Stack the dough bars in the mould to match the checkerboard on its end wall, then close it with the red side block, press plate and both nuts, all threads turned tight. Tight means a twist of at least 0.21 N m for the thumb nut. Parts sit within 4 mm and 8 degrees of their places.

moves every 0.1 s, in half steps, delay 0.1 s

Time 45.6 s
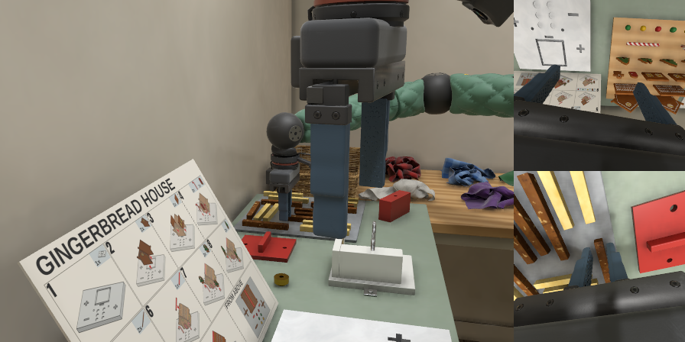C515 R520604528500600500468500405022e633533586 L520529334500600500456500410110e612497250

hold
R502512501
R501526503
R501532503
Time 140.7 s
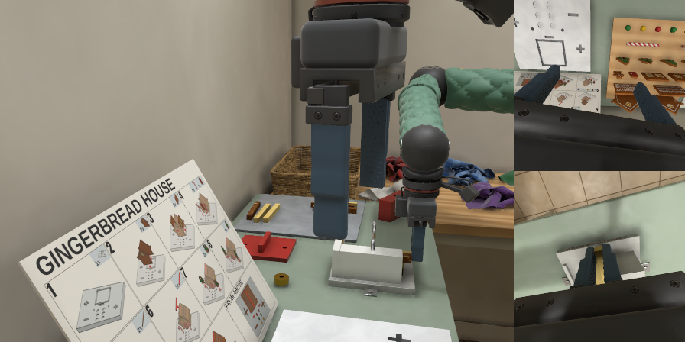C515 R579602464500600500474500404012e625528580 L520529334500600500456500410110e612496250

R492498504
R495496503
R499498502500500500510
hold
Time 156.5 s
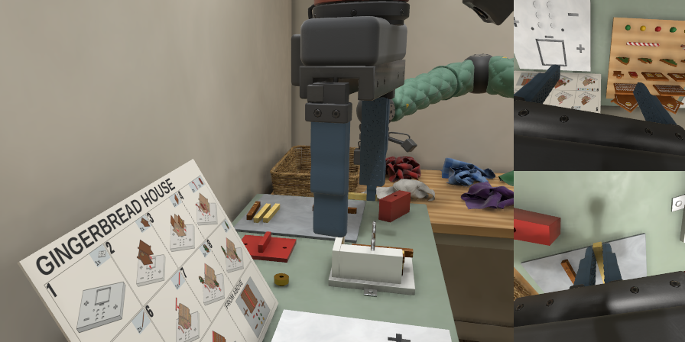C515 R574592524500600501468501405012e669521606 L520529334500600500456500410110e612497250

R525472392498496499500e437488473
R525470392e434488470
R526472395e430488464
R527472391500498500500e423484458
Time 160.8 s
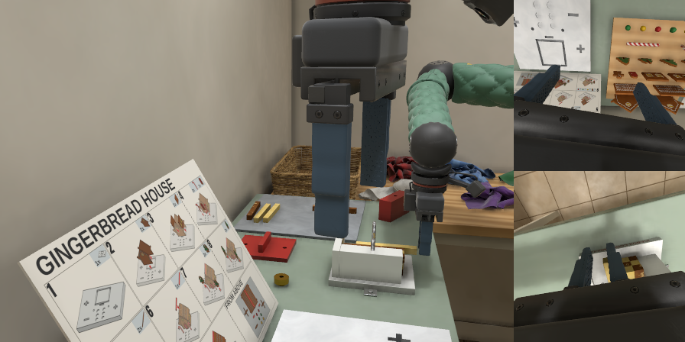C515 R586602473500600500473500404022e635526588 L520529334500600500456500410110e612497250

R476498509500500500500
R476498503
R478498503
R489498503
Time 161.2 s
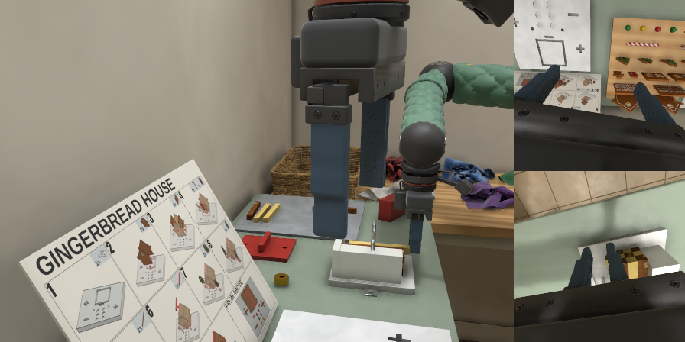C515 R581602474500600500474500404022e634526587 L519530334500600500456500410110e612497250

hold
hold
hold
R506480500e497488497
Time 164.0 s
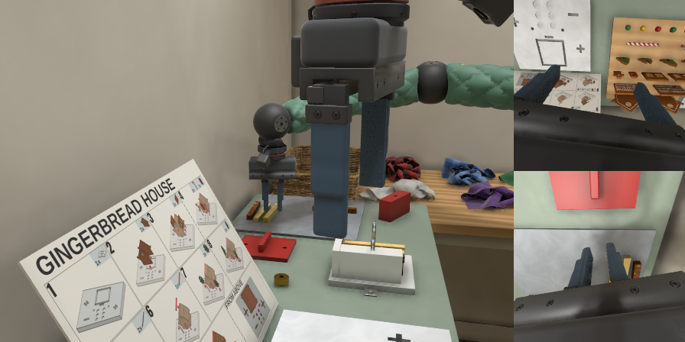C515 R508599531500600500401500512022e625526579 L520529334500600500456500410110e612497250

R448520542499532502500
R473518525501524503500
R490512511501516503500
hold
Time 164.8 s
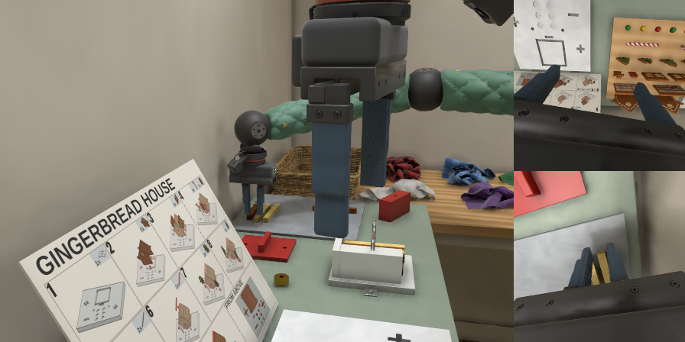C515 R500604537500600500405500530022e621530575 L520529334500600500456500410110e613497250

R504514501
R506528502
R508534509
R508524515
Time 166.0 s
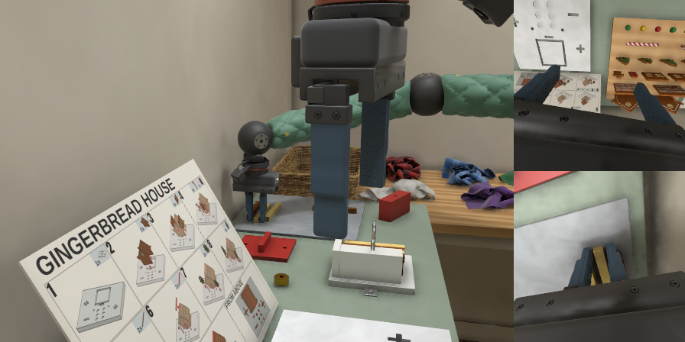C515 R502611543500600501405500531022e623533578 L519529334500600500456500410110e613497250

hold
hold
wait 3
R503496499
hold
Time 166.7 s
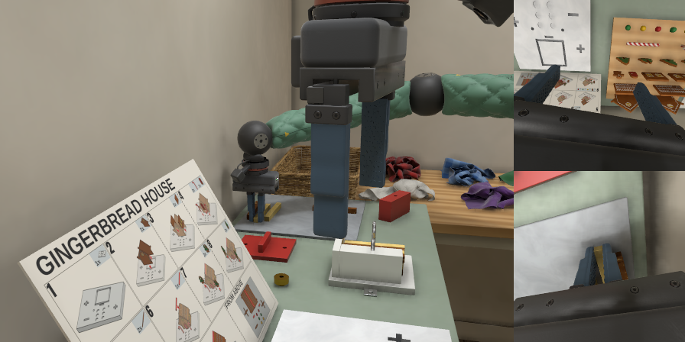C515 R502611543500600500405500531012e623533577 L520529334500600500456500410110e613497250

hold
hold
R502482501500498500500e489494488
R505466497500494500500e490482491
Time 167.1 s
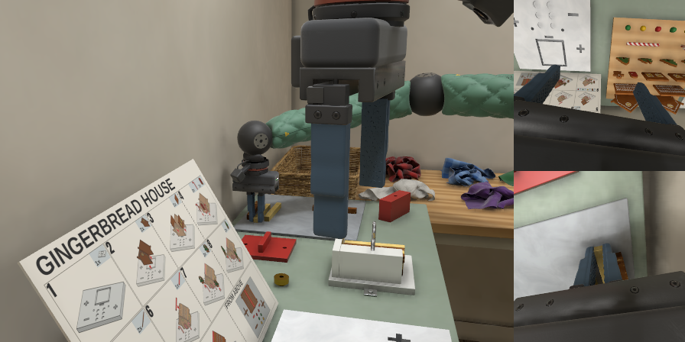C515 R502610542500600500405500530012e623532577 L520529334500600500456500410110e612497250

R517456487500484500500e497480497
R533458471500472500500e503484503
R554462450500466500500e515490513
R568468432500466500500e520492517
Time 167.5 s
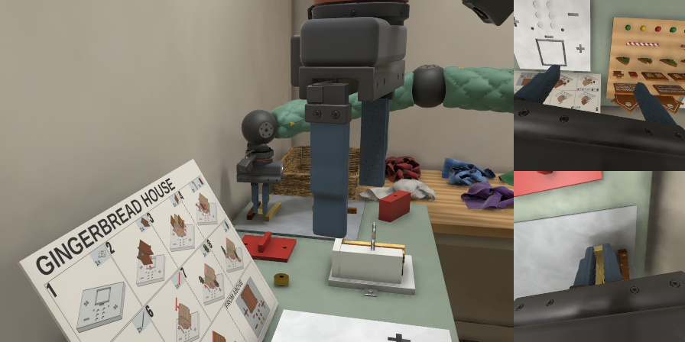C515 R508602536500600501401500514012e626527581 L520530334500600500456500410110e613497250

R575470424500466500500e515490513
R575474424500464500500e513486511
R575476425498462499500
R572474427498462499500
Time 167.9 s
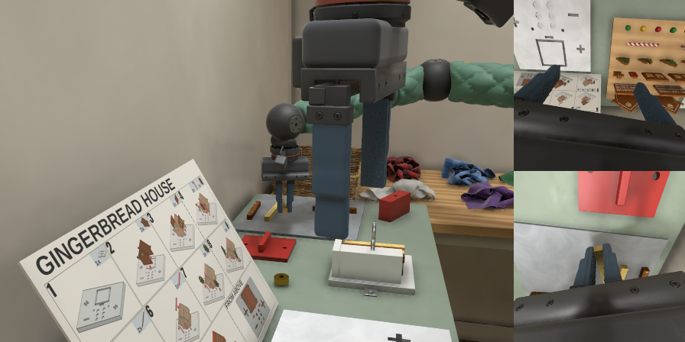C515 R522597521499600500401499489012e631523585 L520529334500600500456500410110e612497250

R575476424499460497500
R573476425501462498500
R575476424500462500500
R575476425500462500500e494490494
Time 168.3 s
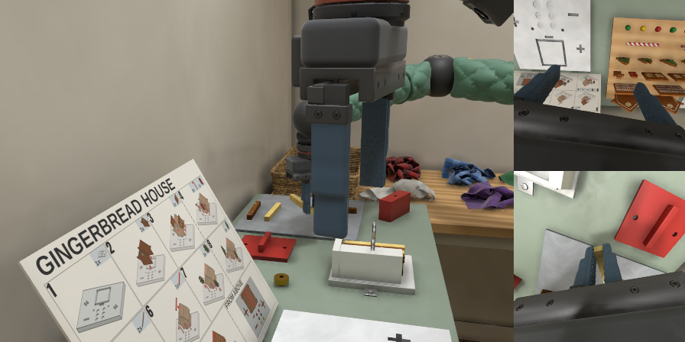C515 R537592505499600501408500462012e634521587 L520529334500600500456500410110e612497250

R575476425499462497500e494486494
R575474425499460497500
R575476425500460500500
R575474425500462500500
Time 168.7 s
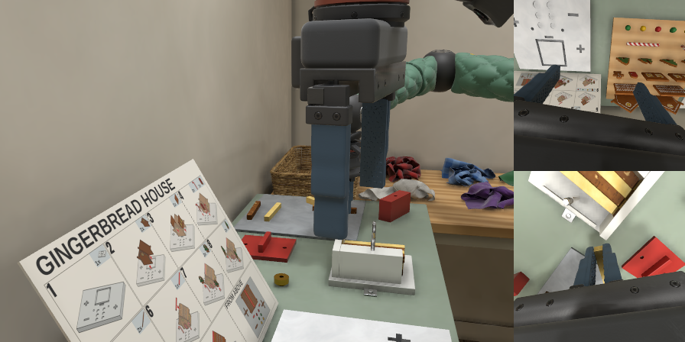C515 R552588490500600500422500438012e633517586 L520529334500600500456500410110e612497250

R575474424500462500500
R573476425498462499500e477486480
R572480427498462499500e473488474
R572484429501462498500
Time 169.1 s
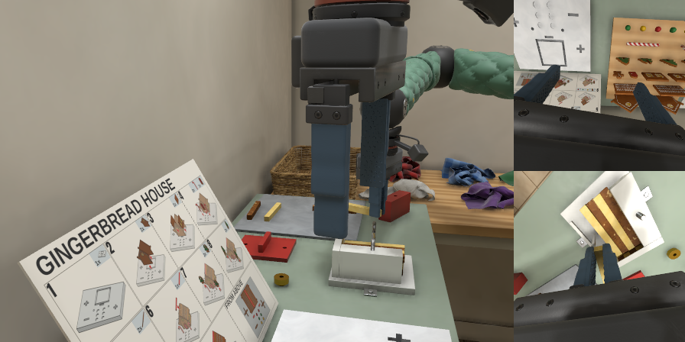C515 R567583474499600500442500419012e630514583 L520529334500600500456500410110e612497250

R565500437501462498500
R552516450498462499500
R533538469498466499500
R521554482500470500500
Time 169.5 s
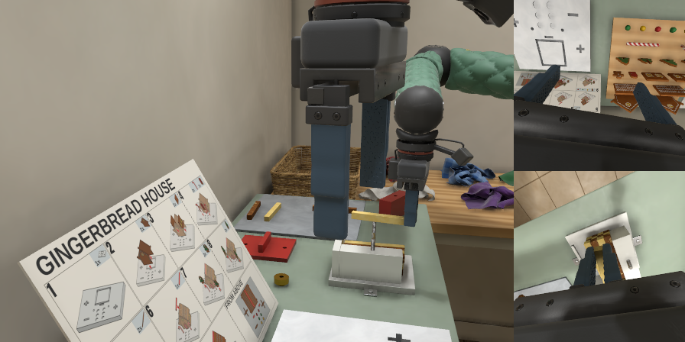C515 R577587463500600500465500406012e625517579 L520530334500600500456500410110e612497250

R509552492500482500500
R504542499
R504522501
R504506501
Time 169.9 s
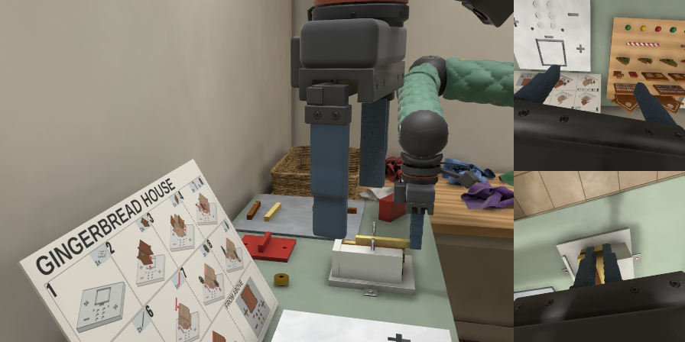C515 R578596462500600500473500404012e624522578 L520530334500600500456500410110e612497250

hold
hold
hold
hold
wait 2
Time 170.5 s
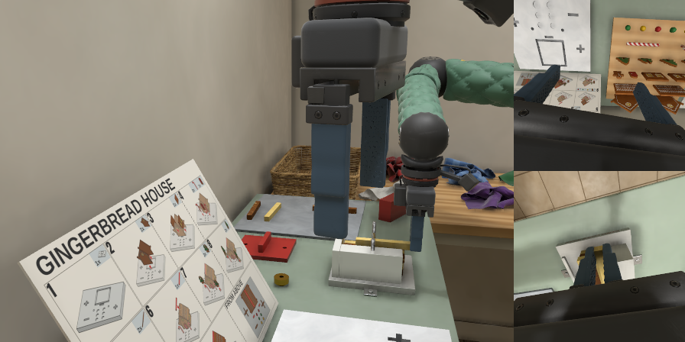C515 R578596462500600500473500404012e624522578 L520529334500600500456500410110e612497250

R503498503
hold
hold
R502496501
R499500497500498500500
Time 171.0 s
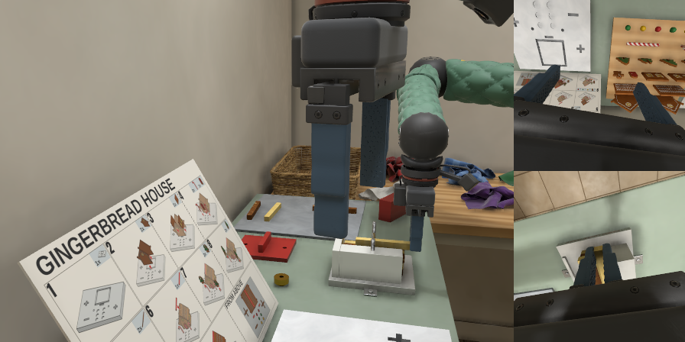C515 R578596462500600500473500404012e624523579 L520529334500600500456500410110e612497250

R496506494
R494510492500498500500
R494508494
R495504496e489498488
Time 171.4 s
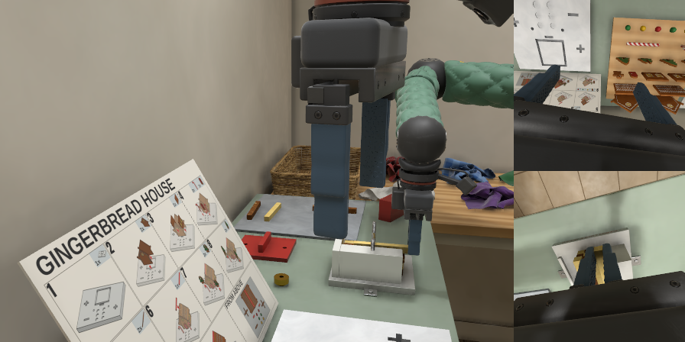C515 R577598461500600500474500403012e622524577 L520530334500600500456500410110e612497250

R496500499e492498491 Le486508504
R500498500499500502510
hold
hold
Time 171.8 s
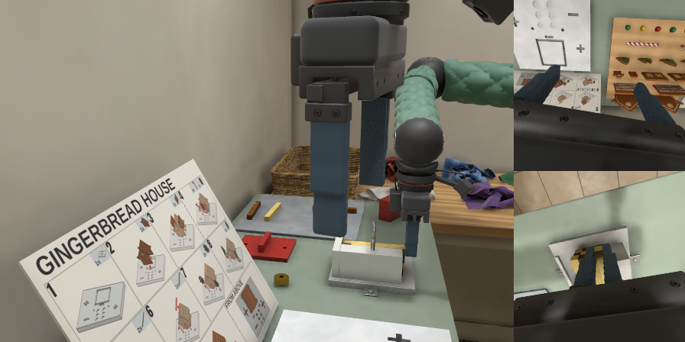C515 R576599461500600500474500403022e622523577 L520529334500600500456500410110e612497250

R502496501
hold
hold
hold
R503478503
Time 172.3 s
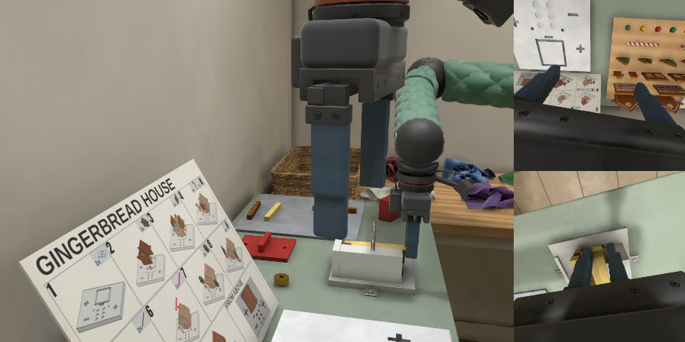C515 R576598461500600500474500403022e622523577 L520529334500600500456500410110e612497250

R501460509
R499456542
R495468578
R494486608
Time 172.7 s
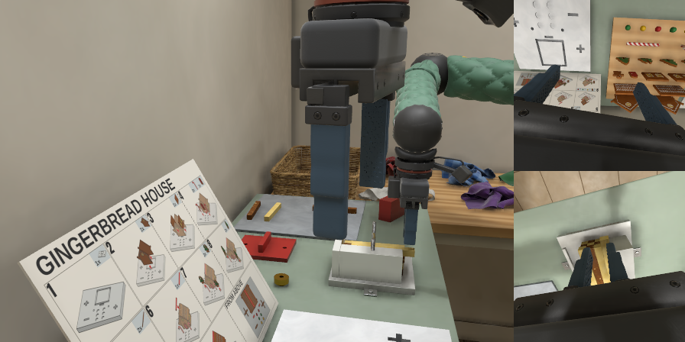C515 R575591468499600500474500403022e629520582 L520530334500600500456501410110e612497250

R494502616e575502560
R494510616
R493510613
R492512615503500499500
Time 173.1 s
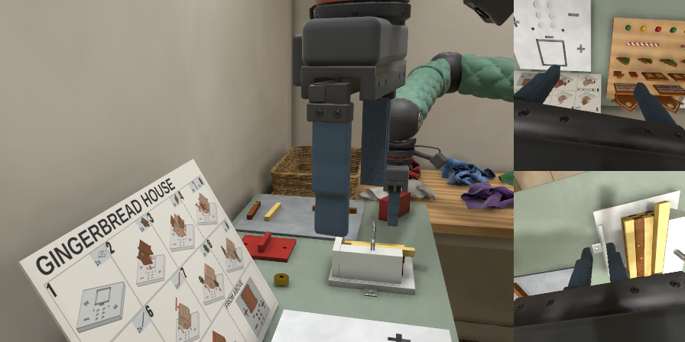C515 R573593493500600499474499403022e646521595 L520529334500600500456500410110e612497250

R493512611
R492512615e564510536
R494512616e567506534
R494510616e560508528
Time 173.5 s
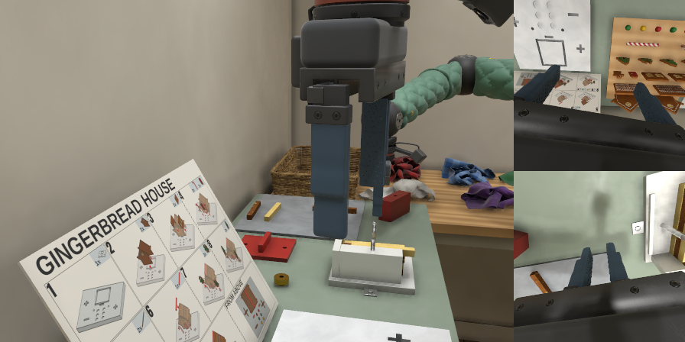C515 R571596516500600500474500403022e661522603 L520529334500600500456500410110e612496250

R494512614e557510525
R492510615
R493512611
R493514607
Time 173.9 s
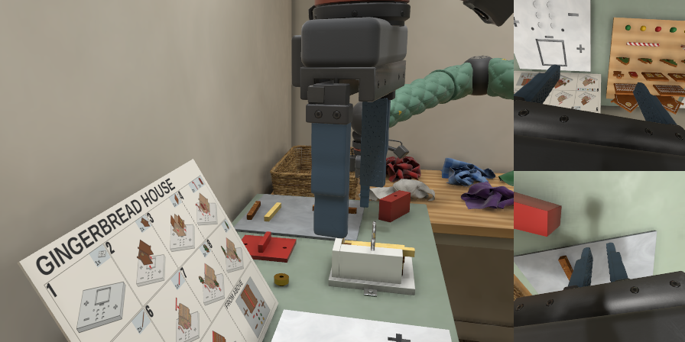C515 R570599539500600500474500403022e674524608 L520529334500600500456500410110e612497250

R492516601
R497520575
R500520544
R502514520
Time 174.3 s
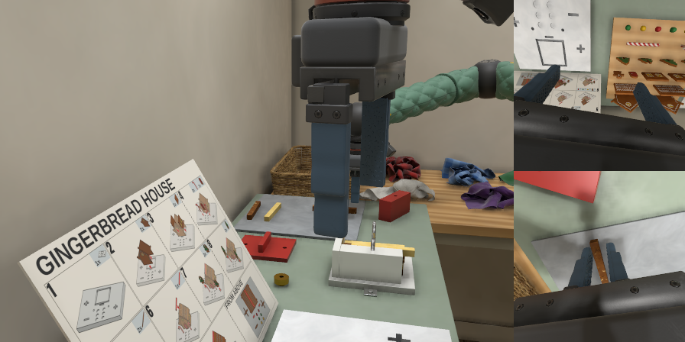C515 R569603555500600500474500403022e681527611 L520529334500600500456500410110e612497250

hold
hold
R502496501
R502498501
R502512501e485502495
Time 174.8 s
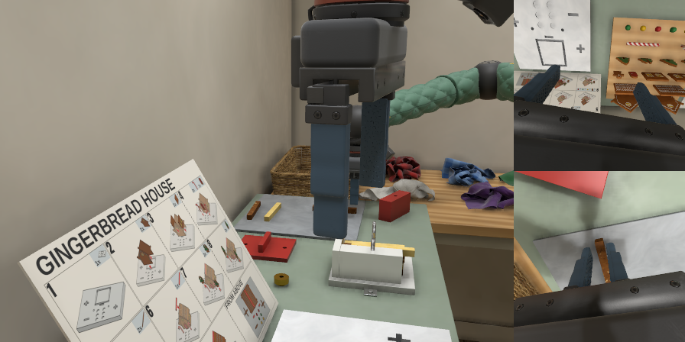C515 R568604556500600501474501403022e681527611 L520529334500600500456500410110e612497250

R503524499
R503530499
R502524501
R502518501
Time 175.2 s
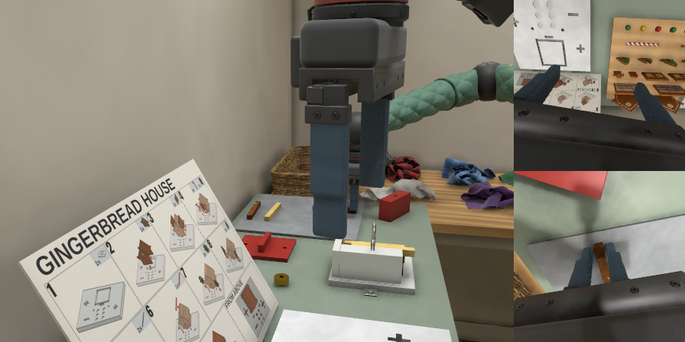C515 R568610556500600500474501403022e680529610 L519530334500600500456500410110e612498250

hold
R504500501
R504498501498500499489
hold
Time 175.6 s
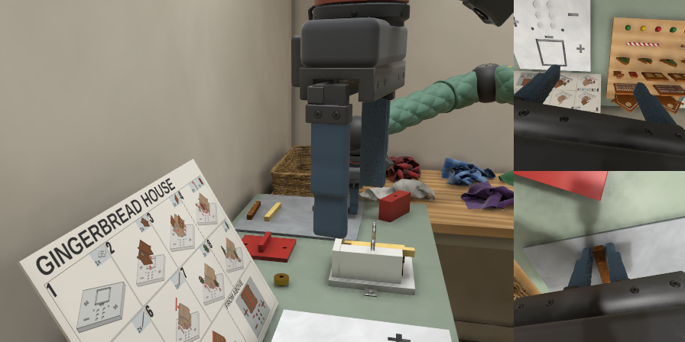C515 R568611556500600500474500403019e680529610 L520529334500600500456500410110e612498250

hold
R502498501499500502497
hold
hold
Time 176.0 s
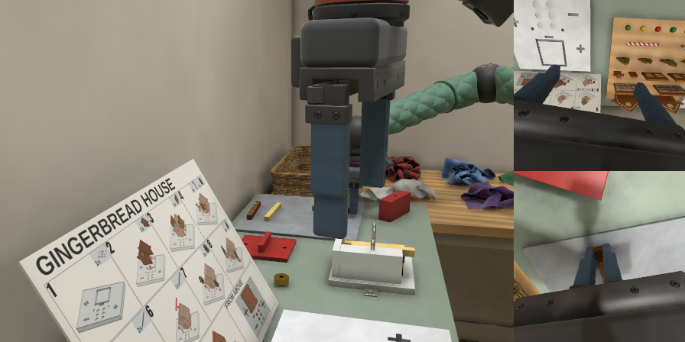C515 R568611556500600500474500403012e680530610 L520529334500600500456500410110e612498250

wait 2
R503480499
R504462493
R507450465
R513454433
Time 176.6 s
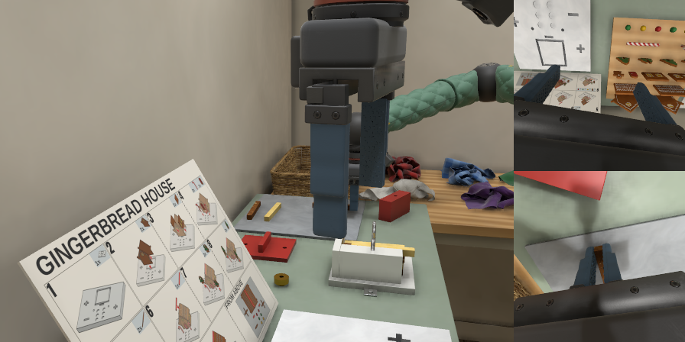C515 R569606555500600500474500403012e680528610 L520529334500600500456500410110e612498250

R518460407
R520468399e454484485
R521474397
R520474395500500500500
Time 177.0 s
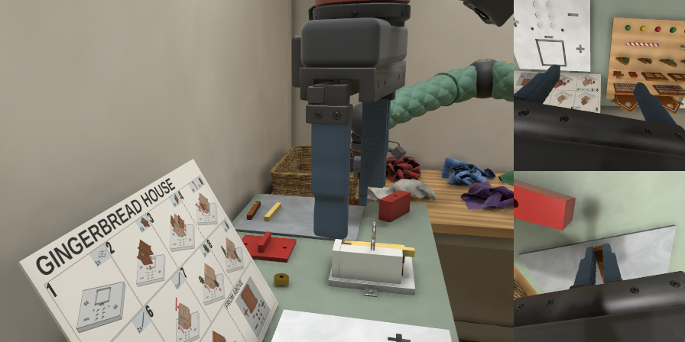C515 R572599536500600500474500403012e673524608 L520529334500600500456500410110e612497250

R521478397
R520474395e432488469
R521474395500500500500e431484467
R521474395e430484464
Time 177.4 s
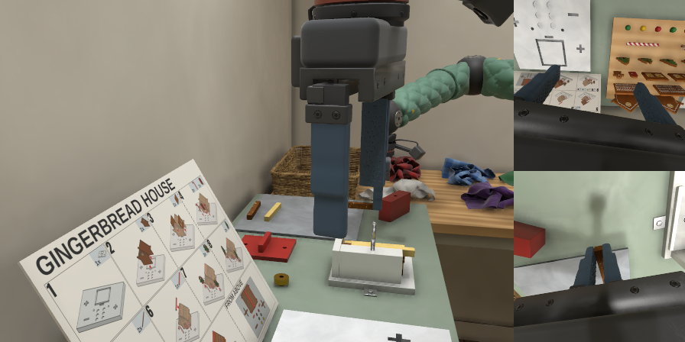C515 R575594514500600500474500403012e661521603 L520530334500600500456500410110e612498250

R521474395
R521474395
R521476395
R521478397
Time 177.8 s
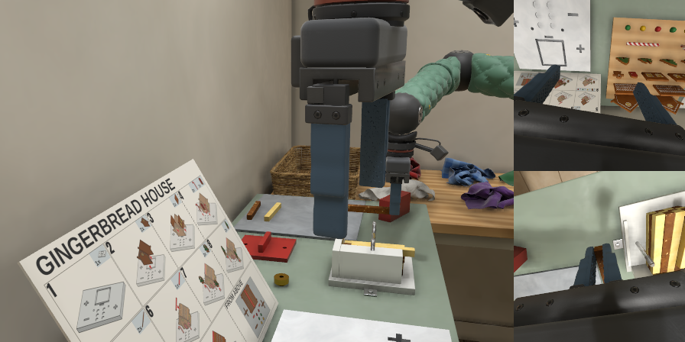C515 R579589492500600501474501404012e647518595 L520529334500600500456500410110e612498250

R520480395e419486444
R521488397
R518514413
R515538433500502500500
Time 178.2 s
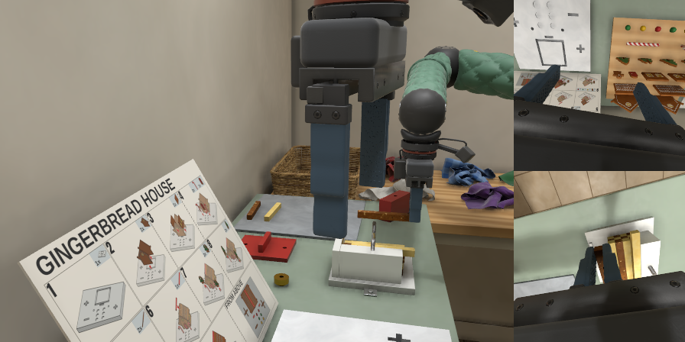C515 R583587471500600501474501403012e631516584 L520530334501600500456500410110e612498250

R509546465
R506538489
R504522501
hold
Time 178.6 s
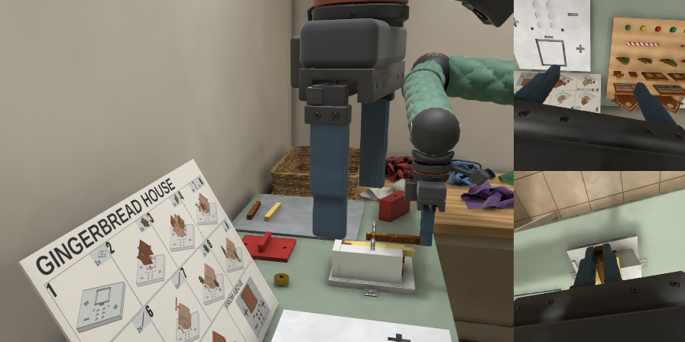C515 R584596464500600501473501404012e627521581 L519530334500600500456500410110e612498250

R502498501
hold
hold
hold
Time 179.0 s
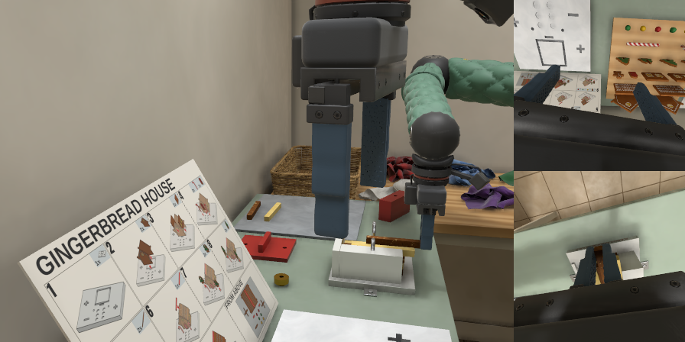C515 R584596464500600501473501404012e627522581 L520529334500600500456500410110e612498250

R501504498498498499500
R500508494
R498510493
R496506494
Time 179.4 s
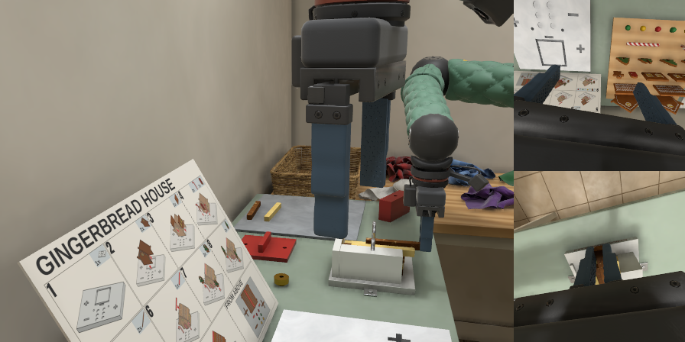C515 R583598463501600500474500404012e626523580 L520529334500600500456500410110e612498250

R489502501
R482498505
R479496508
R483498507499500502500e494498494
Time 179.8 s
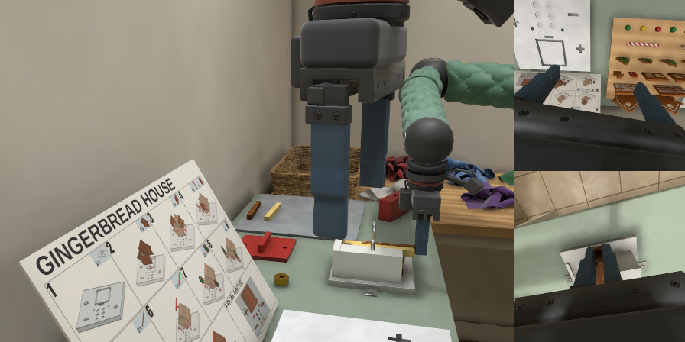C515 R580598463501600500474500403012e625524580 L520529334500600500456500410110e612498250

R488498505
R492496504
R495498503
R497496501500500500510
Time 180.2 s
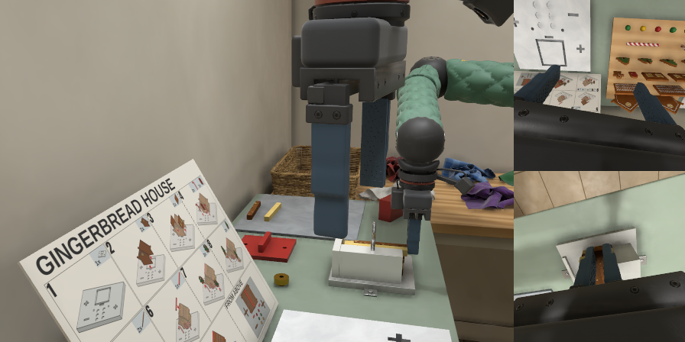C515 R577598464500600500474500403012e625523579 L520530334500600500456500410110e612497250

hold
R502498501
hold
hold
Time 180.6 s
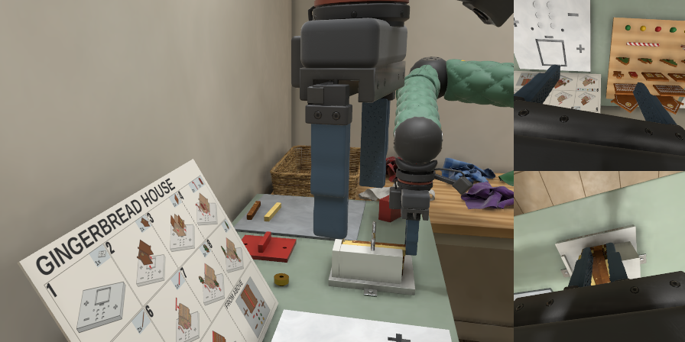C515 R577598464500600500474500403022e625523579 L520529334500600500456500410110e612497250

hold
R504478501
R501456503500502500500
R498438506500512500500
R495436509500522500500
